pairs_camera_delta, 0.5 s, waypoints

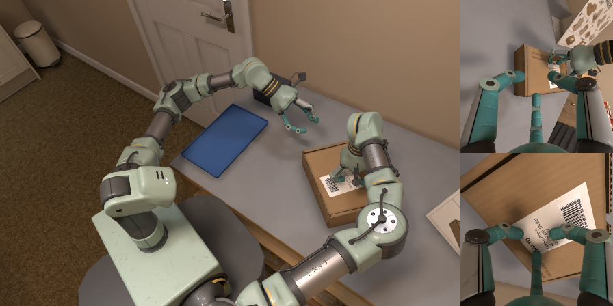R 378 77 1018, 15 59 79, -70 -50 51, 44, tips 0 -30 132, 26 15 132, -26 15 132. L 255 -100 1048, 76 63 16, 34 -18 -92, 44, tips 0 30 146, 26 -15 147, -26 -15 147. Base. Camera 978, -14 -60 -79

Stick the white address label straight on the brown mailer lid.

R: position x=-17 y=-4 z=-80 rotation rx=-0.4 ry=-0.5 rz=+0.1 grip=+26 thumb thumb_x=+0 thumb_y=-12 thumb_z=+11 index index_x=+11 index_y=+6 index_z=+11 middle middle_x=-11 middle_y=+6 middle_z=+13 | L: position x=+1 y=+0 z=+1 grip=+22 thumb thumb_x=+0 thumb_y=+11 thumb_z=+0 index index_x=+10 index_y=-5 index_z=+0 middle middle_x=-10 middle_y=-5 middle_z=+0 | base forward=+0 left=+0 turn_left=+0.0
